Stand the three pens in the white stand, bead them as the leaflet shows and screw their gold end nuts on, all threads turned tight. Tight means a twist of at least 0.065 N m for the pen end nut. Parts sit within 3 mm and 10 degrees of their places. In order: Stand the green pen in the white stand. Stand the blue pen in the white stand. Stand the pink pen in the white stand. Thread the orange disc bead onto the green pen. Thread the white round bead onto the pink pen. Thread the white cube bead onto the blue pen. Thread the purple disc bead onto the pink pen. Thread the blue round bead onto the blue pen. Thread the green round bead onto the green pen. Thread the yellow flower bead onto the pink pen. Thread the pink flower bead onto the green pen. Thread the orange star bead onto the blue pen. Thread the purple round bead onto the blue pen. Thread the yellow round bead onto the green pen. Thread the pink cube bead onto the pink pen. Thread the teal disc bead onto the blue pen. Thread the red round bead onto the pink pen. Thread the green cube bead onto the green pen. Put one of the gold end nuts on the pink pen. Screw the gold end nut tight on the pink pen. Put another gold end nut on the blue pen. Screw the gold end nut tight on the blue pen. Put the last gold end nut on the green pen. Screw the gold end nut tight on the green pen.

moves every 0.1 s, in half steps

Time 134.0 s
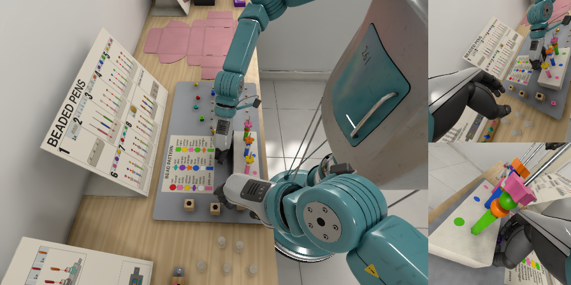C556 R506663346500600500473500404014t517527606i517567608m506543574e538585429 L512612286500600500585500447031t515476624i524431626m506430625e573552213

hold
Rt500502500i500497500
Rt501505500i501495500
Ri501495500
Ri500495500
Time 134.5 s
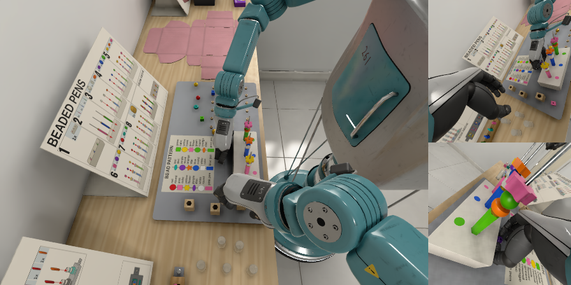C556 R506663346500600500473500404008t518530606i518563608m506543574e538585429 L512612286500600500585500447031t515476624i524431626m506430625e573552213

Rt500502500i500495500
Ri501495500
Rt500499500i500499500
Rt500499499i500499499m500500499
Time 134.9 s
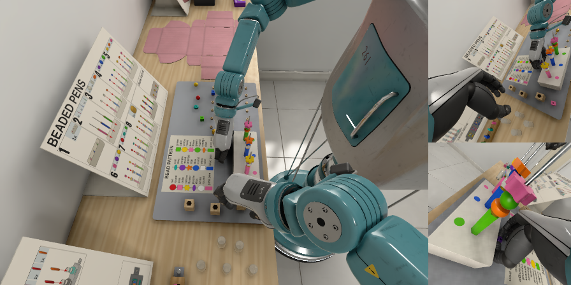C556 R506663346500600500473500404005t518531607i518559608m506543574e538585429 L512612286500600500585500447031t515476624i524431626m506430625e573552213

Ri500500499m500500497
Rt500502499i500498499
hold
Rt500502500m500500499
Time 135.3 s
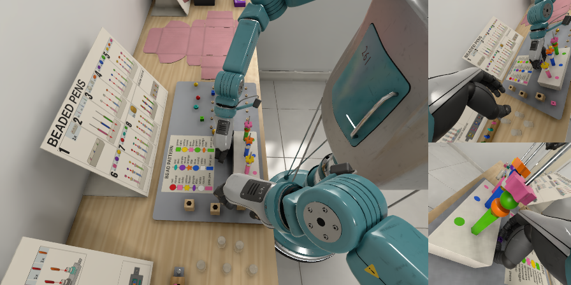C556 R506663346500600500473500404005t518532606i518559608m506543572e538585429 L512612286500600500585500447031t515476624i524431626m506430625e573552213

Rm500500499
hold
R500494500
R500484500
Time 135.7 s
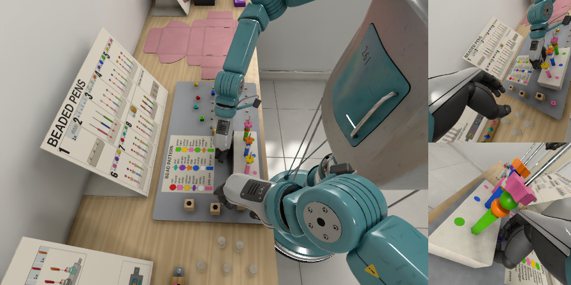C556 R506663346500600500473500404004t518532606i518559608m506543571e538585429 L512612286500600500585500447031t515476624i524431626m506430625e573552213

R497466499500504500500
R492444502499512498500
R491424500499522498500
R492410497500532500500
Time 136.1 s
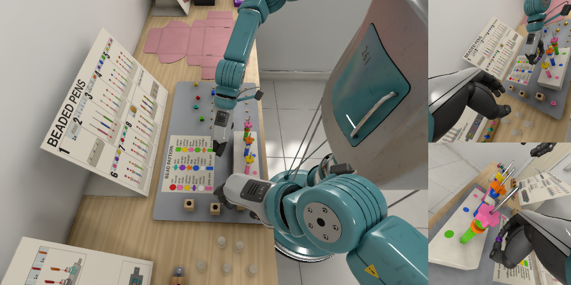C556 R505654346500600500468500405004t518532606i518559608m506543571e537581432 L512612286500600500585500447031t515476624i524431626m506430625e573552213

R496404493500536500500e494468514
R504402487500538500500e490468507
R520406481500538500500
R539416476500538500500
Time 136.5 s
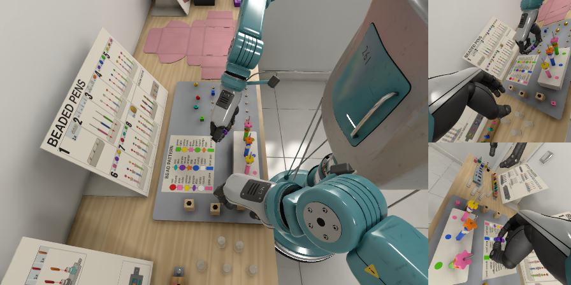C556 R506631344500600500441500419004t518532606i518559608m506543571e536575434 L512612286500600500585500447031t515476624i524431626m506430625e573552213

R554432473500536500500
R565450474502532499500
R560468481501526497500
R542482490499518498500
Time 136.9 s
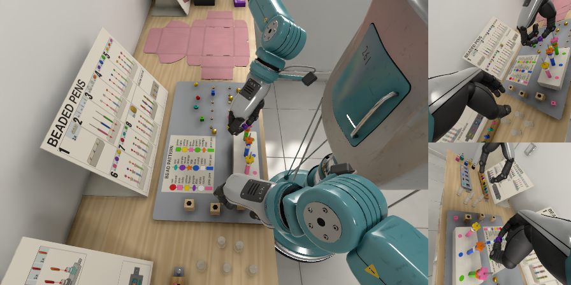C556 R518620339500600500424500435004t518532606i518559608m506543571e534576428 L512612286500600500585500447031t515476624i524431626m506430625e573552213

R524492495500510500500
hold
hold
hold
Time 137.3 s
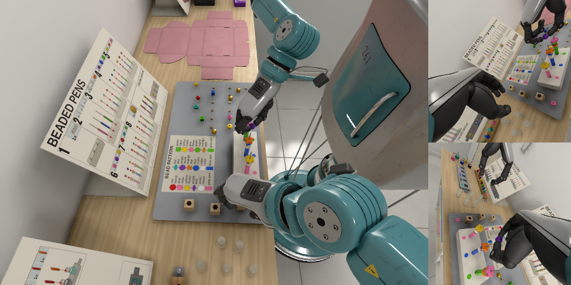C556 R521619338500600500421500439004t518532606i518559608m506543571e533576427 L512612286500600500585500447031t515476624i524431626m506430625e573552213

R501512502
R501524502
R500530500
R498528501e504508500
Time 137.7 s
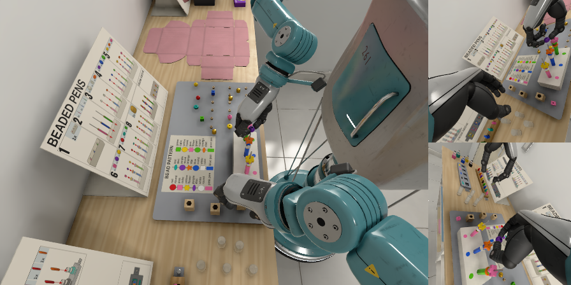C556 R521622338500600500421500438004t518532606i518559608m506543571e534578427 L512612286500600500585500447031t515476624i524431626m506430625e573552213

R500528500e504508500
R500528500e505512502
R501530502e507516501
R500528500e507514501
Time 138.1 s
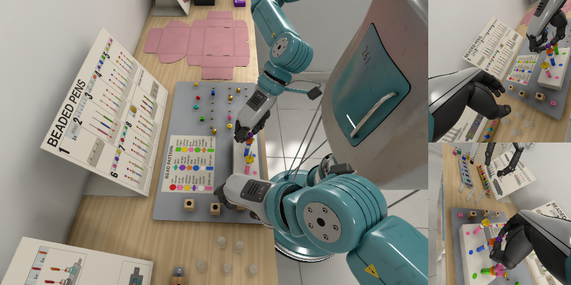C556 R521629338500600500421500438004t518532606i518559608m506543571e535581427 L512612286500600500585500447031t515476624i524431626m506430625e573552213

R500518500i500499500
Rt500499500i500501500
Rt500498500i500502500
Rt500497501i500502500
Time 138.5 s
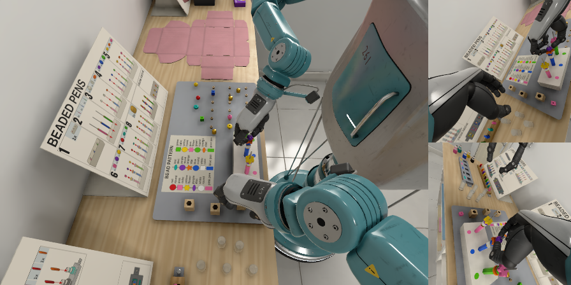C556 R521631338500600500421500438006t518531606i518561608m506543571e536582427 L512612286500600500585500447031t515476624i524431626m506430625e573552213

Rt500497501i500503500
Rt499495501i499506500m500500501
Rt500498499m500500502
Rt500499499m500500503
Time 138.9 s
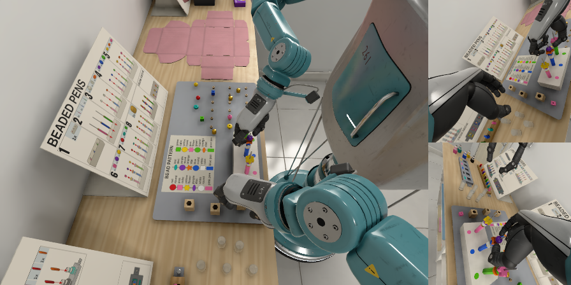C556 R521631338500600500421500438013t517527607i517566608m506543572e536582427 L512612286500600500585500447031t515476624i524431626m506430625e573552213

hold
hold
hold
R500488500m500500501
R500474500
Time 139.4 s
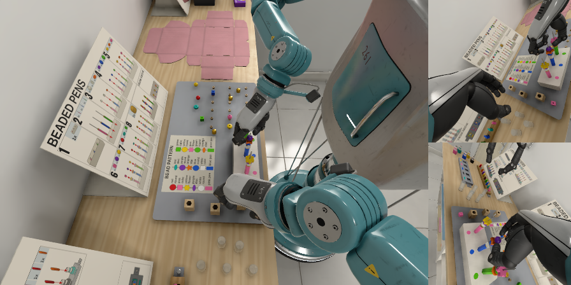C556 R521629338500600500421500438013t518527606i517567608m506543574e536581427 L512612286500600500585500447031t515476624i524431626m506430625e573552213

R497454504
R493442513
R481446534
R470462556
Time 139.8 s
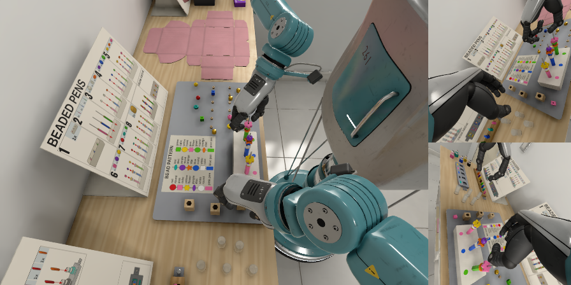C556 R519620342500600500421500438013t518527606i517567608m506543574e534576430 L512612286500600500585500447031t515476624i524431626m506430625e573552213

R460486576e523472573
R454506590e537478582
R454520595e546486582
R454530595e548490574
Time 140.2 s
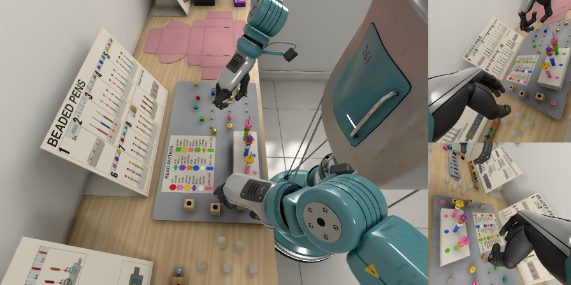C556 R509620362500600500421500438013t518527606i517567608m506543574e541571447 L512612286500600500585500447031t515476624i524431626m506430625e573552213

R455536594
R456540591
R458542590
R458544590
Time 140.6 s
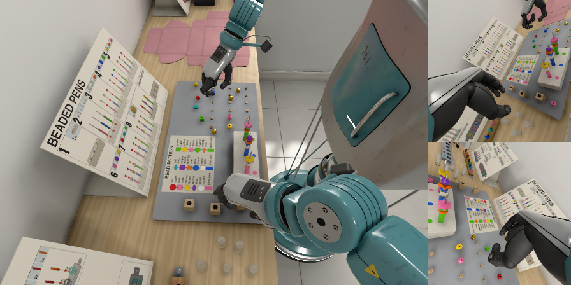C556 R499629381500600500421500438013t518527606i517567608m506543574e551570459 L512612286500600500585500447031t515476624i524431626m506430625e573552213

R457548589
R457548589500498500500
R459550588
R461552587e512496510
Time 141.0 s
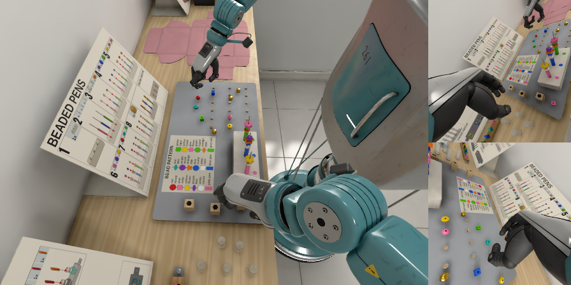C556 R491639400501600500422500437013t518527606i517567608m506543574e557570464 L512612286500600500585500447031t515476624i524431626m506430625e573552213

R461554587
R460552585
R465552578
R470546569
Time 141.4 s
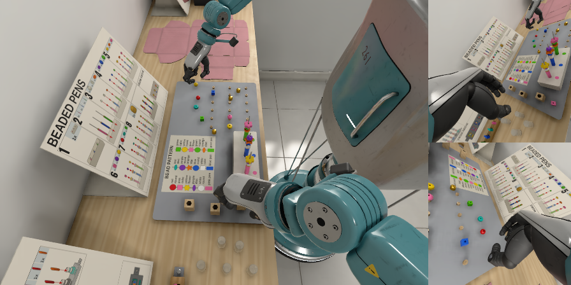C556 R483650417501600500422500438013t518527606i517567608m506543574e558572464 L512612286500600500585500447031t515476624i524431626m506430625e573552213

R480536548
R488524529
R496510513
hold
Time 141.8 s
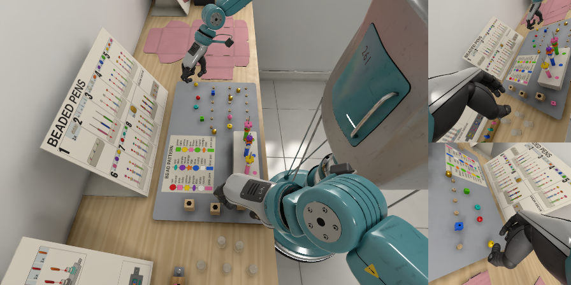C556 R480655423500600500422500437013t518527606i517567608m506543574e558575462 L512612286500600500585500447031t515476624i524431626m506430625e573552213

R500500500
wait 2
R500508500
R500518500501500502500
R499530498
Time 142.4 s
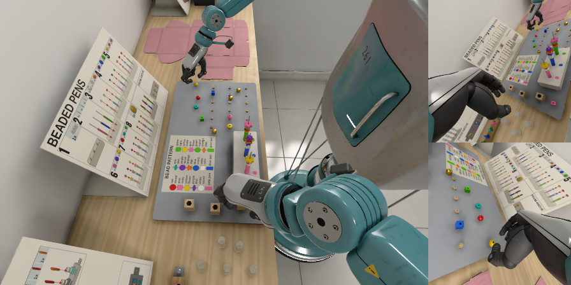C556 R480656423500600500422500437013t518527606i517567608m506543574e557576462 L512612286500600500585500447031t515476624i524431626m506430625e573552213

R497536499
R500532500
R500522500
R500512500
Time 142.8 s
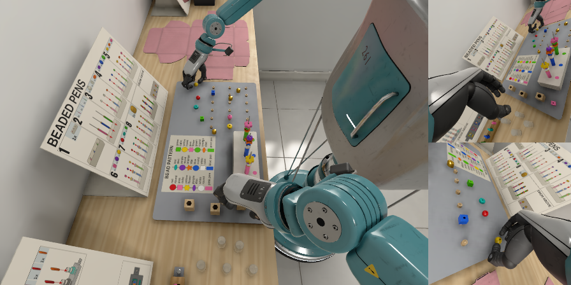C556 R480663423500600500422500437013t518527606i517567608m506543574e557580459 L512612286500600500585500447031t515476624i524431626m506430625e573552213

hold
R500500500
Rt500503500i500497500
Rt500505500i501495500
Ri501494500
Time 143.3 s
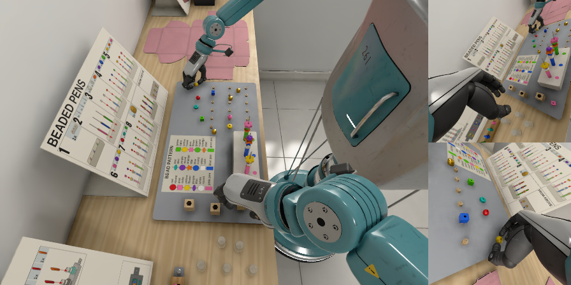C556 R480663423500600500422500438012t518528606i517566608m506543574e557580459 L512612286500600500585500447031t515476624i524431626m506430625e573552213

Ri501494500
Rt500502500i500494500
Ri500494500
Rt500499499i500499498m500500499
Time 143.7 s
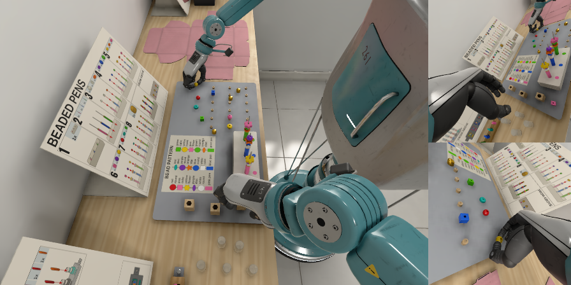C556 R480663423499600500422500438005t517531607i518559609m506543574e557580459 L512612286500600500585500447031t515476624i524431626m506430625e573552213

Ri500500498m500500498
Rm500500497
Rt500502500i500498500
hold
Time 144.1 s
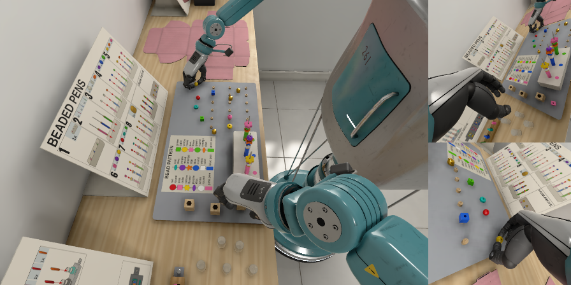C556 R480663423500600500422500438006t517531606i518559607m506543572e557580459 L512612286500600500585500447031t515476624i524431626m506430625e573552213

Rm500500499
hold
hold
R500488500
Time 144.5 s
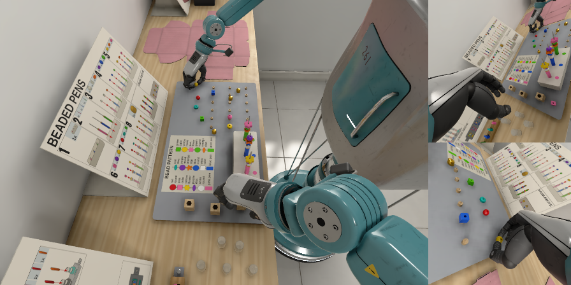C556 R480663423500600500422500438005t517532607i518559608m506543571e557580459 L512612286500600500585500447031t515476624i524431626m506430625e573552213

R501474497
R507452487e503464519
R516436474
R527426455
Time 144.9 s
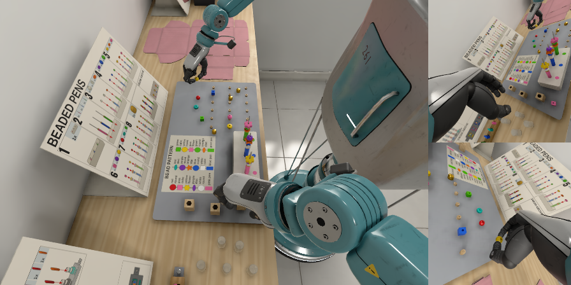C556 R482652419499600500422500438005t517532607i518559608m506543571e558573463 L512612286500600500585500447031t515476624i524431626m506430625e573552214

R539426436
R544432422
R547440416
R550446412
